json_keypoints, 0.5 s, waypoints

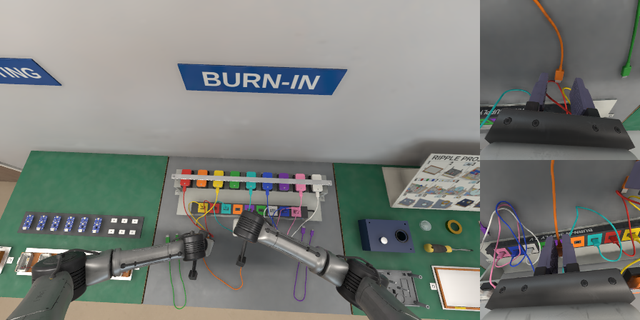R 254 -26 149, 0 0 -100, 5 100 0, 11. L 210 145 54, 7 -2 -100, 32 95 0, 38. Base. Head 0 69. Camera 216 0 942, 36 0 -93, 0 -100 0
{"right": {"points": [253.6, -26.4, 269.5, 252.8, -41.6, 149.4, 254.2, -10.1, 149.5]}, "left": {"points": [201.3, 147.3, 173.3, 219.0, 172.3, 53.7, 200.5, 117.4, 53.5]}, "base": [0.0, 0.0, 0.000], "head": [-0.001, 1.199]}

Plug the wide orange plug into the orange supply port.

{"right": {"points": [253.2, -25.3, 269.2, 252.8, -35.1, 149.2, 253.7, -14.7, 149.2]}, "left": {"points": [203.2, 147.5, 134.2, 217.7, 167.2, 14.4, 203.8, 123.4, 14.4]}}
